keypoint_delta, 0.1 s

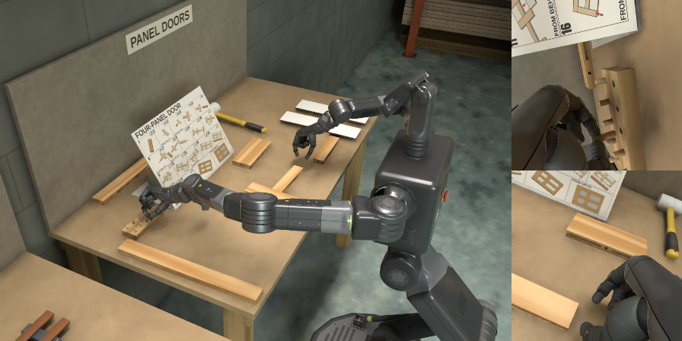R 190 1036 1618, -15 95 -27, -86 0 50, 15, tips 15 26 125, 15 67 125, 7 44 74, -10 40 66, -21 39 60. L -357 1051 1264, -71 57 -40, 49 0 -87, 0, tips 18 -35 106, 19 -54 108, 6 -44 67, -9 -41 60, -21 -41 54. Base. Camera 1100, 1 57 82, 100 -1 0

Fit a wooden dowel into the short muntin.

R500500500504500498496500503t500500500i500500501m500500500r500500499l500500500 L499480500503500496499500504t500498499i500502499m500500500r499499501l500500501 B500500500
